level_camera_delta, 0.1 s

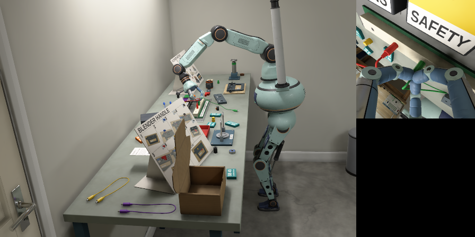R 73 713 2236, 44 75 -50, 45 29 84, 1, tips 0 -11 133, 4 1 130, -9 5 134. Base. Camera 1629, -3 34 94, 100 9 0

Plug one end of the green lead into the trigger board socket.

R498506500500500500499t500513490i487494489m519489484 B500500500
